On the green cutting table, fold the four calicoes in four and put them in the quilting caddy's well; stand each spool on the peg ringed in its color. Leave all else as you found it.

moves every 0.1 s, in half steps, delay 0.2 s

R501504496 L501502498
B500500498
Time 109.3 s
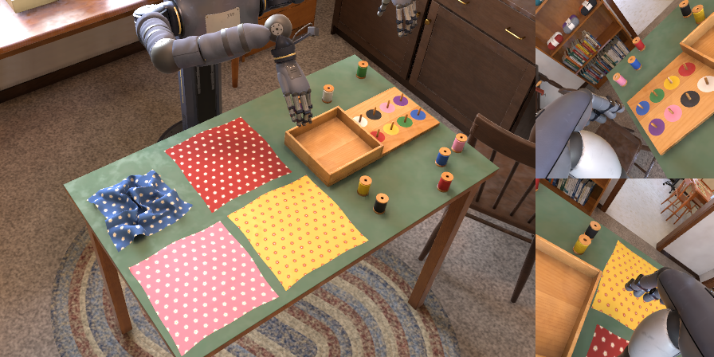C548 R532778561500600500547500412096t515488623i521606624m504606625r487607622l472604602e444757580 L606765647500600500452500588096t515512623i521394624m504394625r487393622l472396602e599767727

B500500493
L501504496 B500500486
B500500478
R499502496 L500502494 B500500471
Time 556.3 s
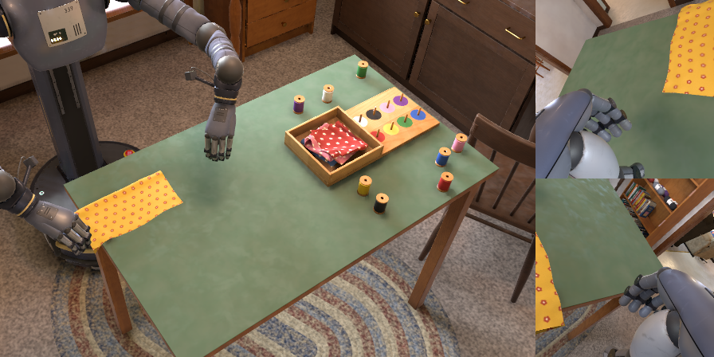C548 R395801462513599498597486479051t515514624i521579625m504579625r488580621l473582609e311768518 L476797537500600503520497598041t515481624i521425625m504425625r487425622l473423610e470776629

R493502508 L492502510 B508500500
R492504510e453496503 L492504512 B509500500
R490504511e448492503 L491504514 B511500500
R488502515 L488502515 B512500500
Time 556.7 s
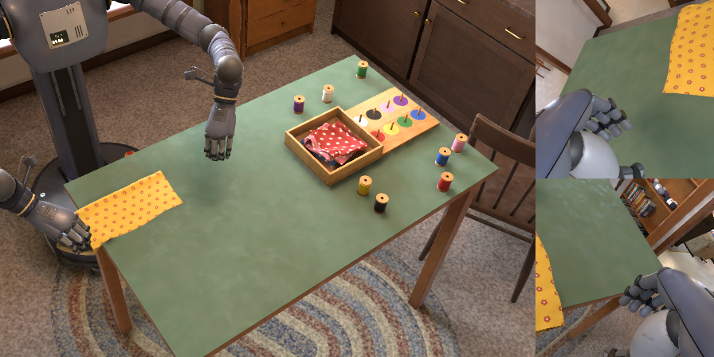C548 R395801462513599497597486479051t515514624i521579625m504579625r488580621l473582609e309769516 L476796537500600503520497598041t515481624i521425625m504425625r487425622l473423610e473777629

R488504515 L488504515 B513500499
R487504519 L487504519 B513500499
R485504518 L487504521e514502539 B514500500
R485502520 L486504523 B515500500
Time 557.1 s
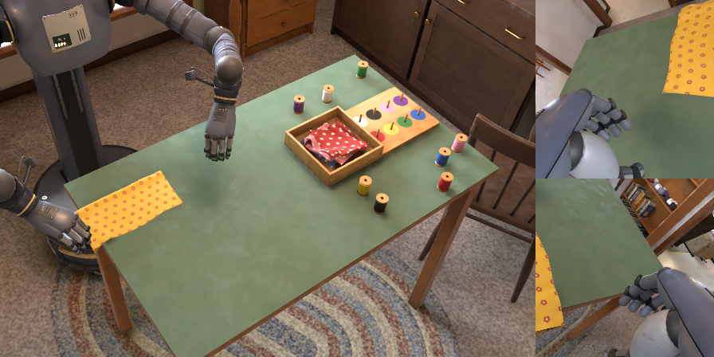C548 R395801462513599497597486479051t515514624i521579625m504579625r488580621l473582609e306768512 L476796537500600503520497598041t515481624i521425625m504425625r487425622l473423610e477779628

R484502522 L483504524 B517500501
R486504523 L485504525 B518500501
R488506523 L487504525 B518500502
R485504525 L485504525 B518500501
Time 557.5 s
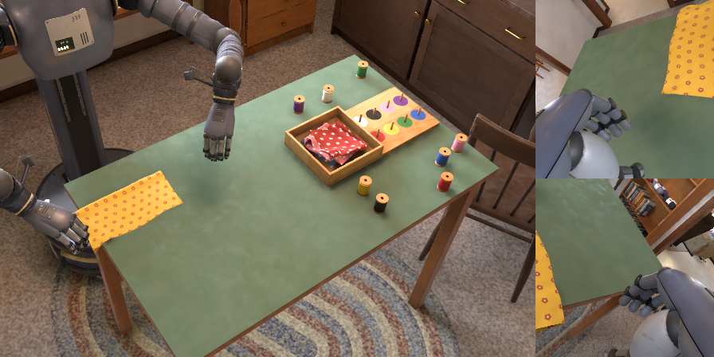C548 R394801462513599497597486479051t515514624i521579625m504579625r488580621l473582609e302769509 L476797537500600503521497598041t515481624i521425625m504425625r487425622l473423610e482780629

R475502530 L477502530 B518500499
R467496535 L471496535 B517500498
R469492536 L469494534 B516500498
R477500530 L478500528 B516500499
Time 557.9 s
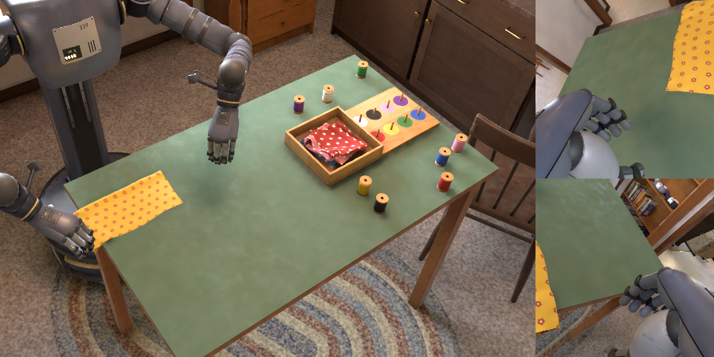C548 R397803460513599498597487479051t515514624i521579625m504579625r488580621l473582609e298768504 L478798535500600504520497598041t515481624i521425625m504425625r487425622l473423610e488782630

R486508523 L486506523 B515500499
R490506522 L488506523 B515500499
R487500525 L485502526500500500500 B515500500
R485498526 L482500528 B515500500
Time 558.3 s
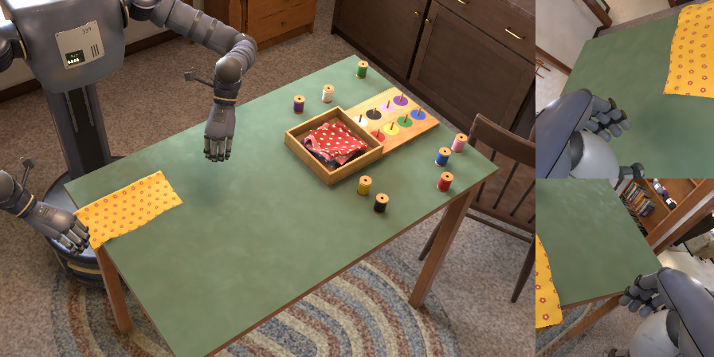C548 R395802461513599497597486479051t515514624i521579625m504579625r488580621l473582609e295768502 L477797536500600503521497598041t515481624i521425625m504425625r487425622l473423610e493783629

R483502524 L485502525 B514500500
R487504521 L487504521 B513500500
R487504519 L489504520 B512500500
R489502520 L489502520 B511500500
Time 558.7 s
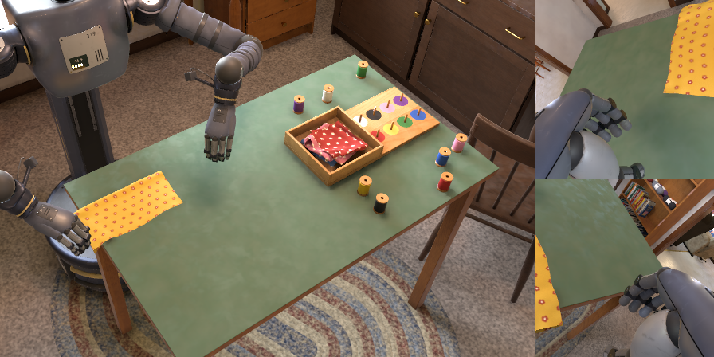C548 R395801461514599497597486479051t515514624i521579625m504579625r488580621l473582609e294767499 L476797536500600503521497598041t515481624i521425625m504425625r487425622l473423610e497784628

R490500518 L488502517 B510500500
R491502514 L489502513 B509500500
R490502509 L492502510 B508500500
R493502508 L492502510 B506500500
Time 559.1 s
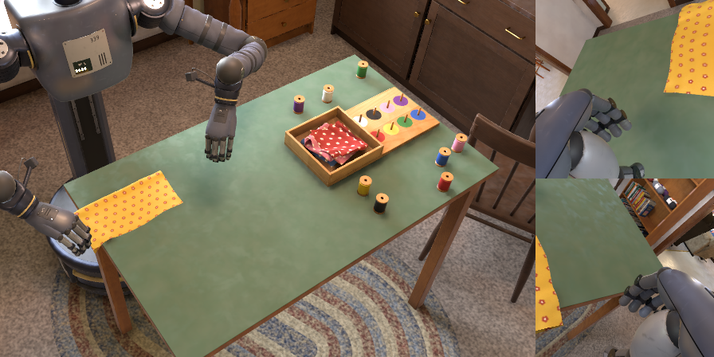C548 R395802461513599498597486479051t515514624i521579625m504579625r488580621l473582609e293766497 L477797536500600503521497598041t515481624i521425625m504425625r487425622l473423610e500784627

R495502509 L495502509 B504500500
R496502507 L496502507 B503500499
hold
hold
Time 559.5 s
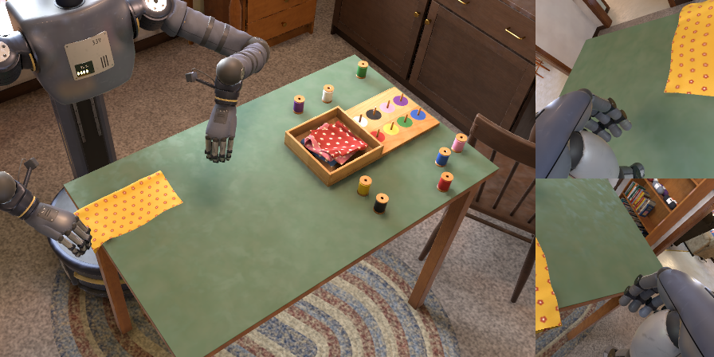C548 R395802460513599498597486479051t515514624i521579625m504579625r488580621l473582609e292765496 L477797536500600503521497598041t515481624i521425625m504425625r487425622l473423610e502784627

L500502500
R499502502
hold
hold
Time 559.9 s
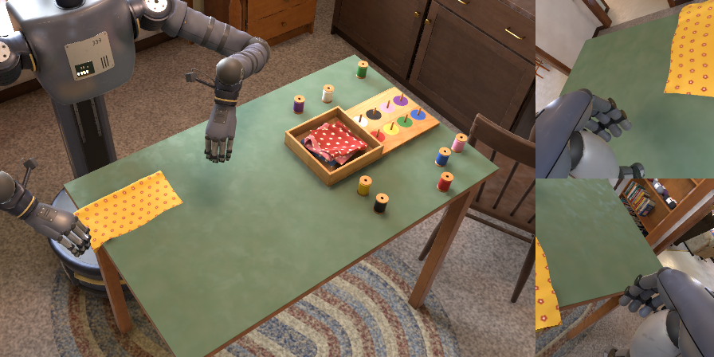C548 R395802460513599498597486479051t515514624i521579625m504579625r488580621l473582609e292765496 L477797536500600503521497598041t515481624i521425625m504425625r487425622l473423610e502784626

hold
R496504501501494490500t500493500i500507500m500508500r500508500l500508500 L502502501500502500500
R490506503503488480500t500491500i500509500m500509500r500509500l500506500 L502502501500504500500
R486510504504486476500 L503500503500506500500
R484512505503486478500l500502500 L503500503498506499500
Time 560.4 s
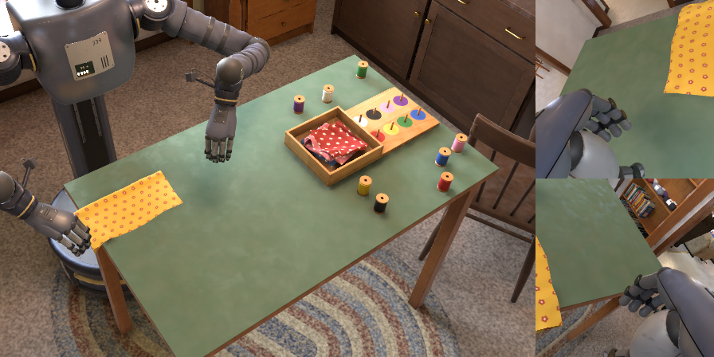C548 R395802461514599498597486479051t515514624i521580625m504580625r488580621l473582609e291765496 L477797536500600503521497598041t515481624i521425625m504425625r487425622l473423610e502784626

R483514507503486478500 L508500503498506499500
R480516510504486476500 L509500505
R479522512504486476500l500501500 L509500505499504502500
R478524514504486476500 L509500505500506500500
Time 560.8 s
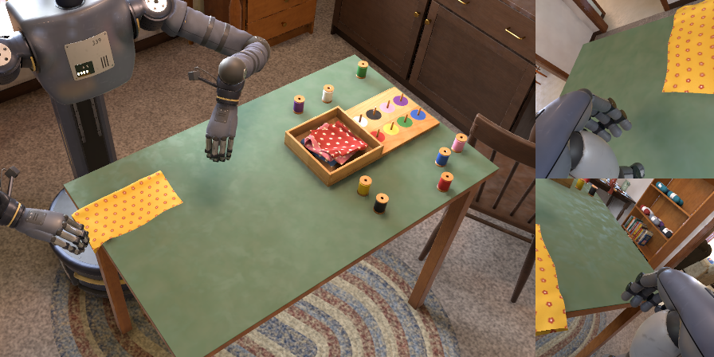C548 R392804462532595503594468490068t515505624i521588625m504588625r488589621l472590609e286766500 L478797537501600503526497597041t515481624i521425625m504425625r487425622l473423610e502784627

R480526514504486476500 L509500505500506500500
R482526515503486478500 L509500505500506500500
R484526516503486478500 L511500504500506500500
R486526516504486476500 L511500504498506499500
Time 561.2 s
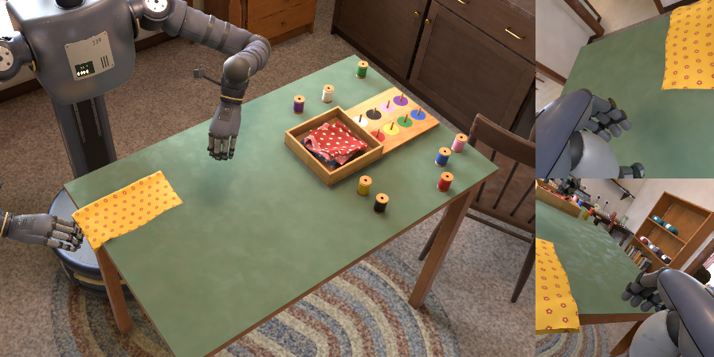C548 R388808465548587510588452498068t515505624i521588625m504588625r488589621l472591609e281768504 L480796538500600502529498596041t515481624i521425625m504425625r487425622l473423610e502783629

R488528517504484476500e502538511 L509500505498504499500
R488528517501486477500e506548515 L509500505500504500500
R490528518503486478500e509554516 L511500506499506502500
R492530518504486476500e516558516 L511500506499506502500
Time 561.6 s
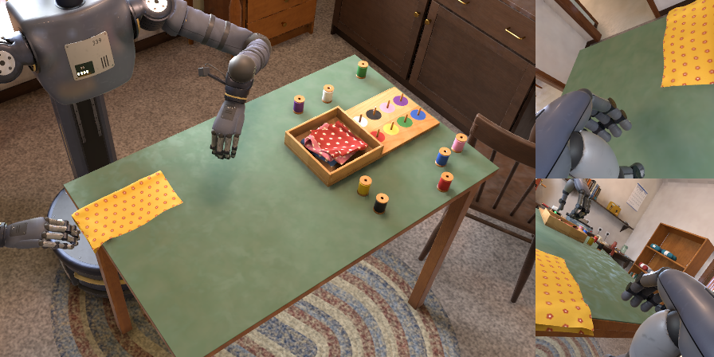C548 R386812469560578518578438505068t515505624i521588625m504588625r488589621l472591609e281774507 L482796539501600501533499594041t515481624i521425625m504425625r487425622l473423610e503783630

R494530519504486476500e522562516 L509500505500506500500
R495530520503486478500e526564517 L509500505
R498530518503484478500e532564517 L509500505500504500500
R498530518503484478500e537562515 L511500506498506499500
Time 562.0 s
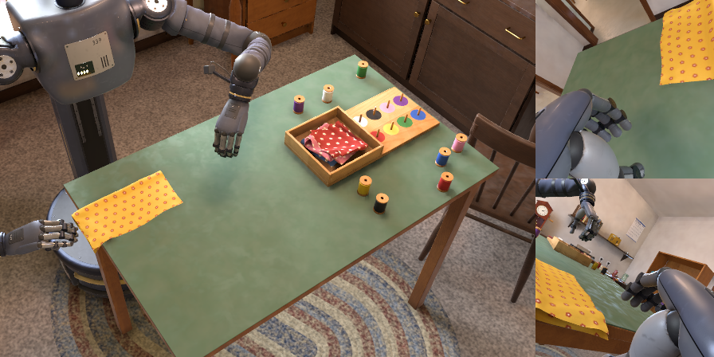C548 R384818473571566526565425511068t515505624i521588625m504588625r488589621l472591609e284787510 L484795540500600501537499593041t515481624i521425625m504425625r487425622l473423610e503782631

R500528517503486478500e541558516 L511500504498506499500
R502530518503486478500e545556516 L511500504500506500500
R504528518503486478500e552552514 L509500505500506500500
R507528517503486478500e555548512 L509500505
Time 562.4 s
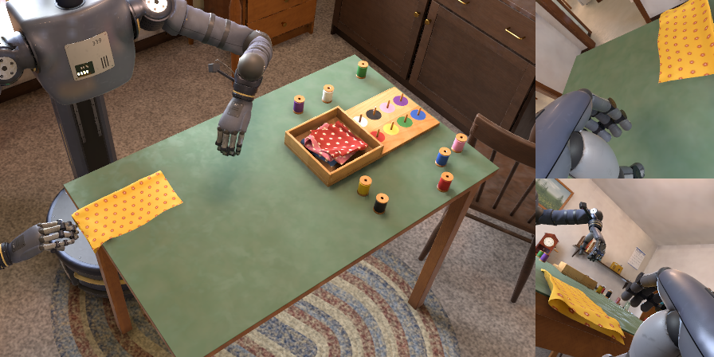C548 R384823477577552535550415515068t515505624i521588625m504588625r488589621l472591609e292801514 L486795541500600500541500591041t515481624i521425625m504425625r487425622l473423610e503782632

R507526515503486480500e556540509 L509500505499504502500
R509524516503488484500e550534509 L509500503499504502500
R511520512501494490500e533524509 L508500503
R509516510e518514510 L505502504
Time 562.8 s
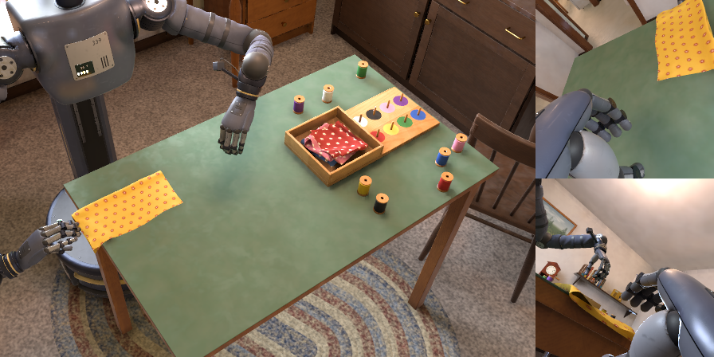C548 R385828481581538545534408517068t515505624i521588625m504588625r488589621l472591609e304811517 L488794542500600500544500590041t515481624i521425625m504425625r487425622l473423610e503781633

R506510506e506508506 L503500503
R504508506
R503506503 L502502501
hold
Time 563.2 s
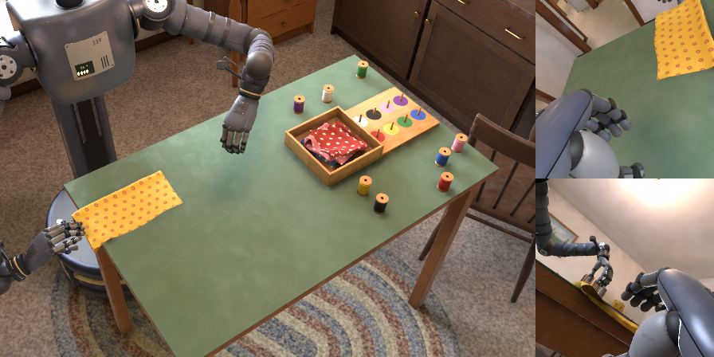C548 R387831484581534547529406517068t515505624i521588625m504588625r488589621l472591609e309815519 L489794542500600500545500590041t515481624i521425625m504425625r487425622l473423610e503781633

hold
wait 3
R499500502 L497502501
R499500504 L497500503
hold
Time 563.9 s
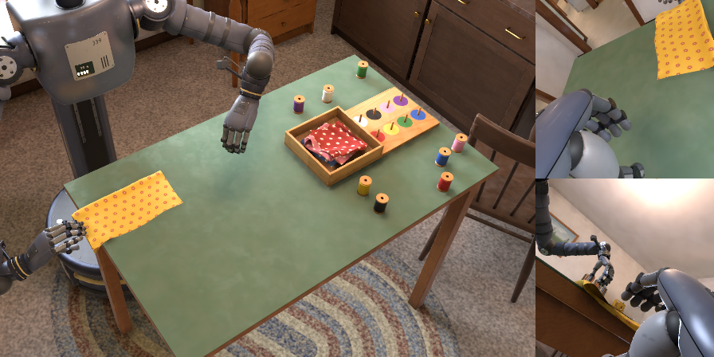C548 R387831484581534547530406517068t515505624i521588625m504588625r488589621l472591609e309816519 L490794542500600500545500590041t515481624i521425625m504425625r487425622l473423610e503781634

hold
hold
R513502506500498500500
R525504513
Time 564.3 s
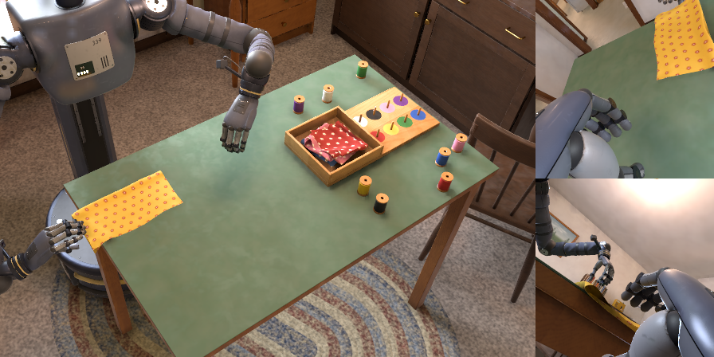C548 R387831485581534547530406517068t515505624i521588625m504588625r488589621l472591609e308816520 L489794543500600500545500589041t515481624i521425625m504425625r487425622l473423610e503781634

R530504519
R529502520
R524498517
R519494513t500503500i500498500r500498500l500497501 L500502500
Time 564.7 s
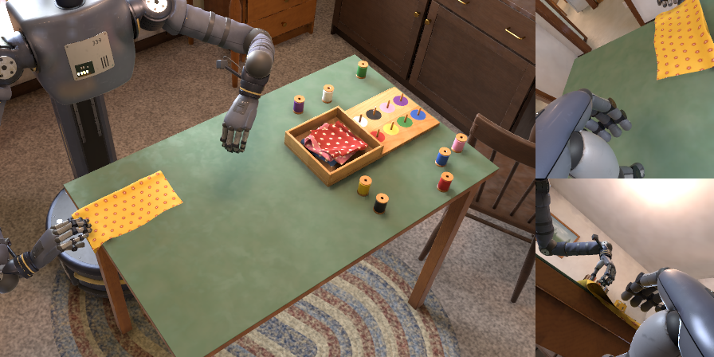C548 R391831487581534548529406518068t515505624i521588625m504588625r488589621l472591609e310817521 L489794543500600500545500590041t515481624i521425625m504425625r487425622l473423610e503781634

R510492508t500507500i500496500m500499500
R501492503t500505500i500495500m500497500r500496500
R496494499t500505500m500498500l500497500
R497494497t500510500i500494500m500496500r500495500l500495500
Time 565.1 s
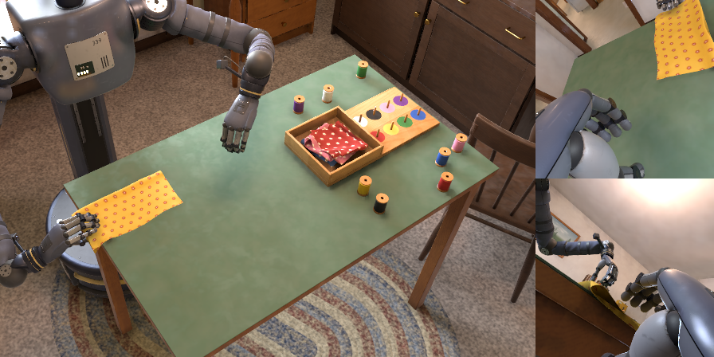C548 R395830490581534548529406518067t515506624i521587625m504588625r488588621l472589609e310818522 L489794543500600500545500590041t515481624i521425625m504425625r487425622l473423610e503781634

R499494497t500502500i500497500m500495500l500497499
R498492499t500502500i500496500m500495500r500495500l500497499
R498492499m500495500l500497500
R498492499t500502500m500500501r500495500l500495500
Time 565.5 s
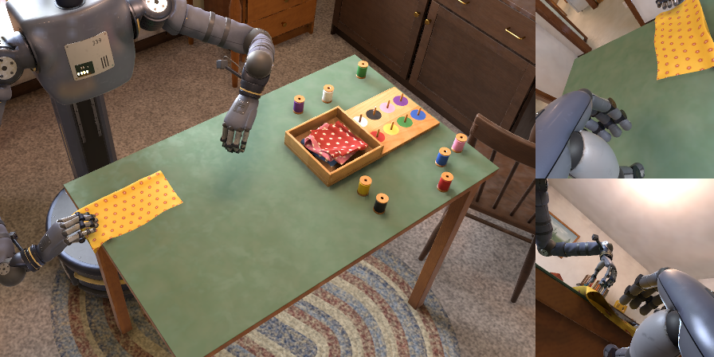C548 R395828489581534548530406518052t515515624i521581625m504585625r488583621l472584610e309818522 L489794543500600500545500590041t515481624i521425625m504425625r487425622l473423610e503781634

R498494499t500510499i500495500m500499500
R498494499t500504500m500495500r500495500l500495500
R499494497t500503501
R499494497t500501501i500496500m500495500r500496500l500495500
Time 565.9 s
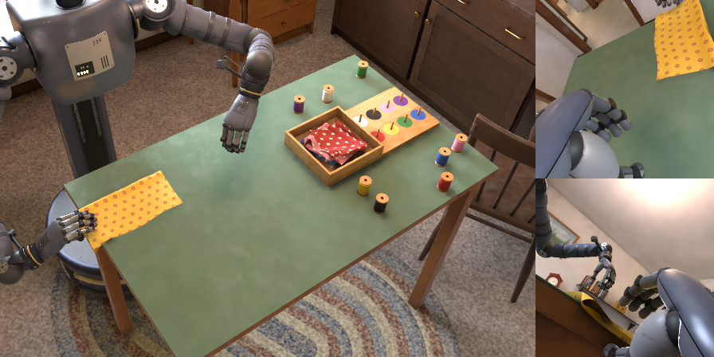C548 R394826489581534548529406518046t515518624i521578625m504581626r488577621l472579609e309817522 L489794543500600500545500590041t515481624i521425625m504425625r487425622l473423610e503781634

R498492499t500503500i500496500m500495500r500497500l500497500
R498492499t500504500i500496500m500495500r500496500l500495500
R498494499t500504500i500496500m500495500r500496500l500497500
R498494499t500502500i500499500m500499500r500495500l500496500
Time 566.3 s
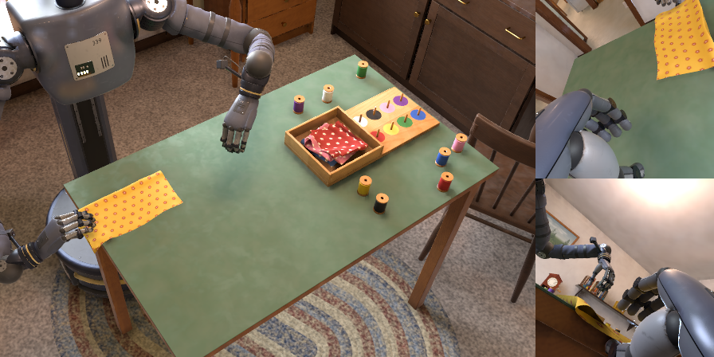C548 R394824489581534548529406518036t515522624i521572625m504574625r488572621l472574609e308817522 L489794543500600500545500590041t515481624i521425625m504425625r487425622l473423610e503781634

R498494499t500509498i500496499m500498499r500495500l500496500
R498494499t500504500i500496500m500495500r500496500l500495500
R498494499t500503500r500497500
R498494499t500501501i500498501r500496500l500496500
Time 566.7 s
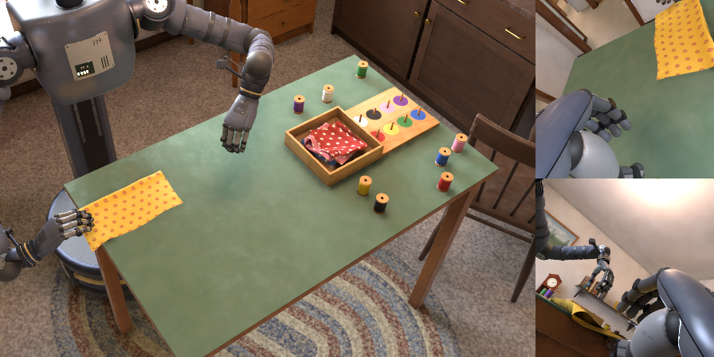C548 R394822489581534548530406518028t515526624i521568625m504570625r488567621l472569609e307816522 L489794543500600500545500590041t515481624i521425625m504425625r487425622l473423610e503781634

R502496501t500503500i500497500m500495500
R507500504t500503500i500496500m500495500r500496500l500495500
R510506508t500504500i500495500m500495500r500496500
R508508507t500504500i500496500m500495500r500496500l501495500
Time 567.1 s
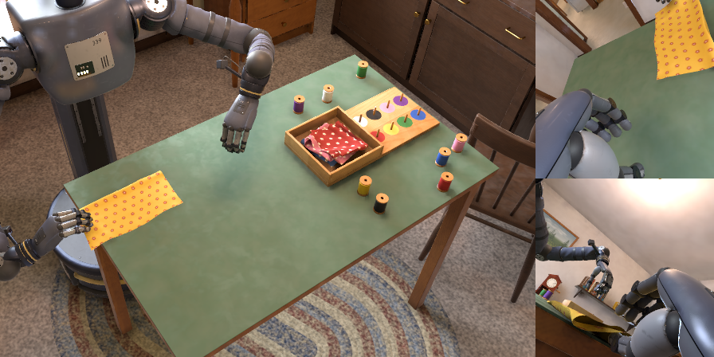C548 R393821489581534548529406518020t515530624i521565625m504565625r488563621l472564609e306816522 L489794543500600500545500590041t515481624i521425625m504425625r487425622l473423610e503781634

R505508504t500504500i500495500m500495500r500496500l501495500
R502508501t500504500i500495500m500495500r500496500l500495500
Rt500504500i500495500m500495500r500496500l500495500
R498504499t499504500i500495500m500495500r500496500l500495500
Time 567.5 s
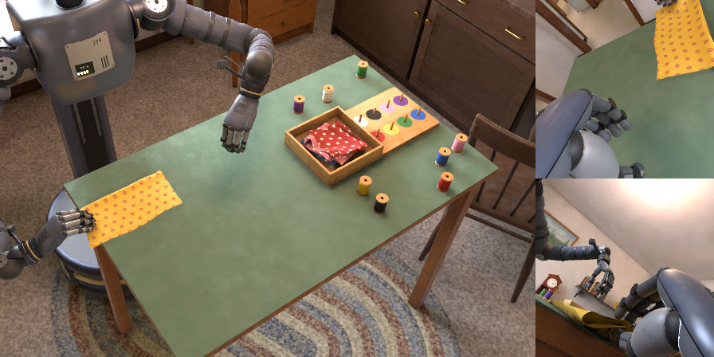C548 R395821490581534548529406518008t515535624i521559625m504557625r488557621l473558609e307817523 L489794543500600500545500590041t515481624i521425625m504425625r487425622l473423610e503781634

Rt499504500i500495500m500495500r500495500l500495500
Rt500504500i500495500m500495500r500495500l500496500
R500502500t500505500i500494499m500495500r500495500
Rt500507499i500494498m500496499
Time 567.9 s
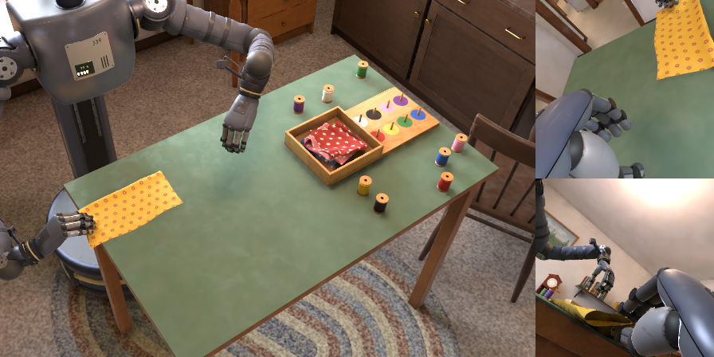C548 R395822490581534548529406518000t515539625i521553626m504552626r488552622l472552609e307817523 L489794543500600500545500590041t515481624i521425625m504425625r487425622l473423610e503781634

Ri500496499m500498499
Rt501514495i499492497m500495497
Rt502522491i499488495m501493496
Rt502526489i498486494m501492496
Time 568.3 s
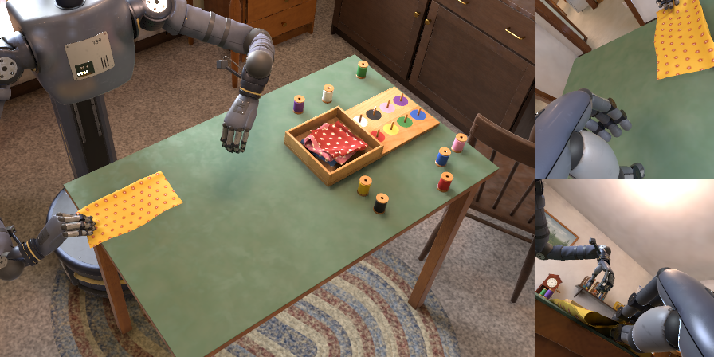C548 R395822490581534548529406518000t515538626i521551626m504549626r488547622l472549609e307817523 L489794543500600500545500590041t515481624i521425625m504425625r487425622l473423610e503781634

hold
hold
Ri500485494
hold
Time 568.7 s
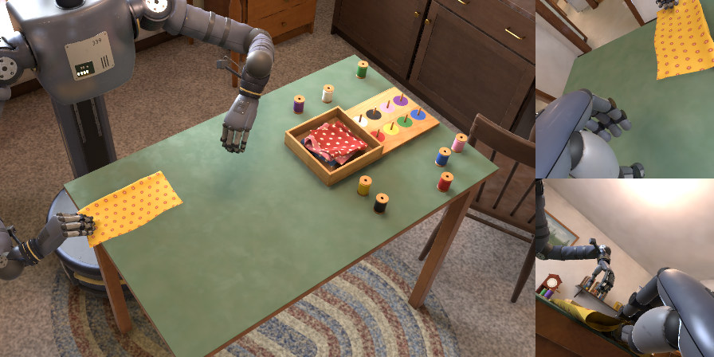C548 R395822490581534548529406518000t514539625i519551626m504548626r488547622l472549609e307817523 L489794543500600500545500590041t515481624i521425625m504425625r487425622l473423610e503781634

hold
hold
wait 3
R502496501496500507500
R503490503490500516500
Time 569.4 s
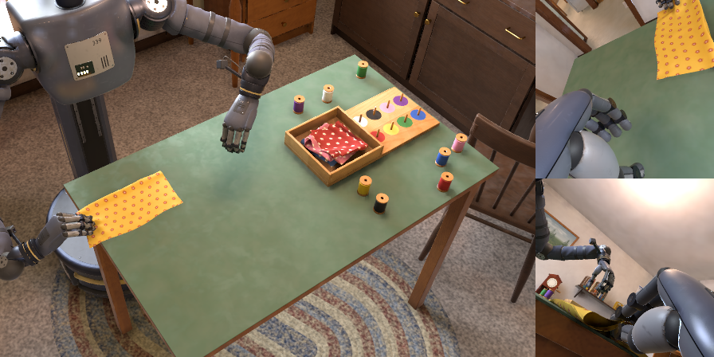C548 R395822490581534548529406518000t516539625i523550626m504548626r488547622l472549609e307817523 L489794543500600500545500590041t515481624i521425625m504425625r487425622l473423610e503781634

R507486504489500520500
R508484507489498520500
R510480508487498519500
R512478508487500519500
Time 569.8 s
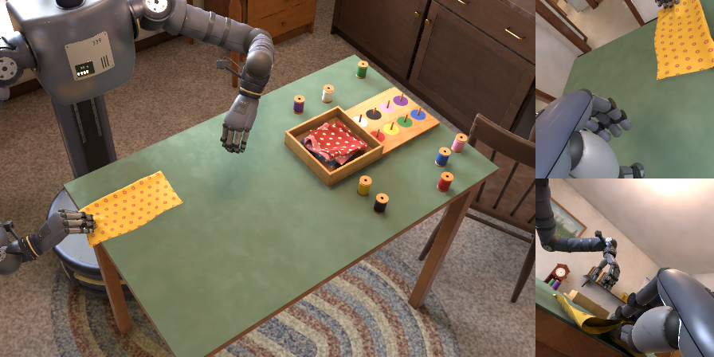C548 R396820491577544546538410523000t516539625i523550626m504548626r488547622l472549609e304815521 L489794543500600500545500590041t515481624i521425625m504425625r487425622l473423610e503781634

R515476512490500518500
R519474513490500518500
R521474513487500519500
R522474516487500519500
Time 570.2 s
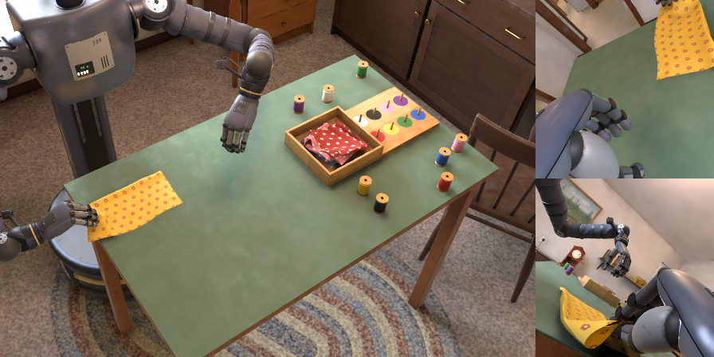C548 R398816492570558542549419531000t516539625i523550626m504548626r488547622l472549609e301810518 L489794543500600500545500590041t515481624i521425625m504425625r487425622l473423610e503781634

R523476519487498519500
R523478519488498517500
R525478519490500518500e502468469
R527480520489500520500
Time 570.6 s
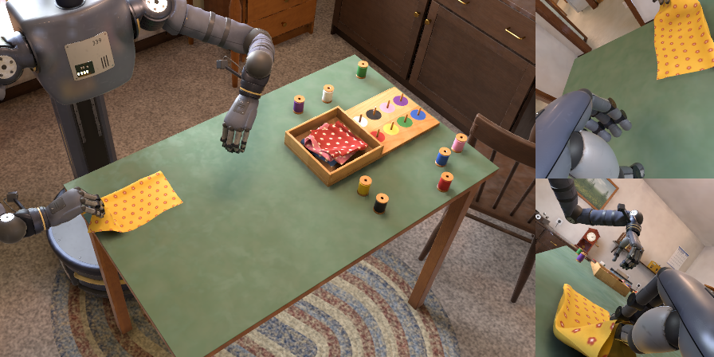C548 R402811496560571536560430538000t516540625i523550626m504548626r488547622l472549609e299805513 L489794543500600500545500590041t515481624i521425625m504425625r487425622l473423610e503781634

R529482520487500519500
R529484520488500517500
R531486521488500517500
R530488523487498519500
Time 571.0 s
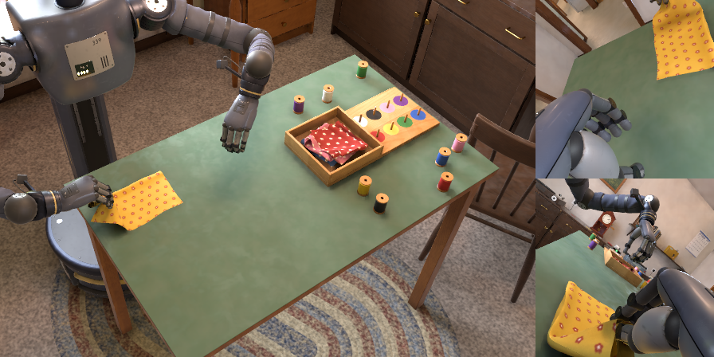C548 R408807500549582530569442544000t516540625i523550626m504548626r488547622l472549609e301799507 L489794543500600500545500590041t515481624i521425625m504425625r487425622l473423610e503781634

R532490524487498519500
R532492524489500520500
R532494524490500518500
R532496524488500517500
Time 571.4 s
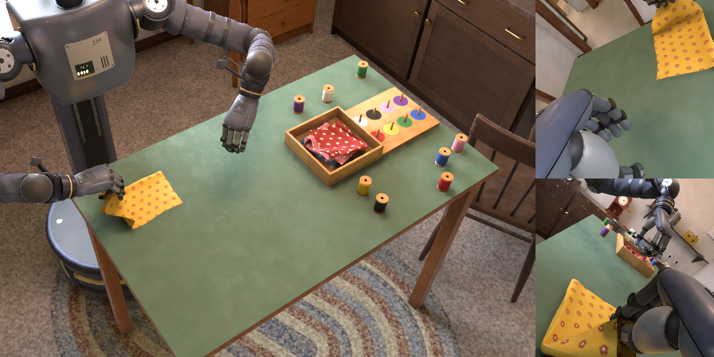C548 R414804504537590522575457550000t516540625i523550626m504548626r488547622l472549609e308796500 L489794543500600500545500590041t515481624i521425625m504425625r487425622l473423610e503781634

R534498524487498519500
R531500526487498519500
R532502524487500519500
R532504524488500517500
